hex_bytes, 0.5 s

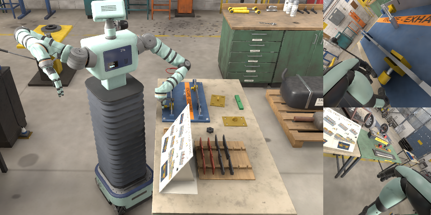R -500 716 1190, 0 100 0, 58 0 -81, 81, tips 13 -10 103, 18 89 104, 3 90 105. L 16 1128 1644, 1 100 0, -2 0 -100, 16, tips 14 -20 91, 14 -60 92, 5 -37 61. Base. Camera 1151, 0 57 82, 100 0 0

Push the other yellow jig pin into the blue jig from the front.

8008008008008008000008008008008008008008008008008009027FE800800800CC4800800800800800800800800800800800800
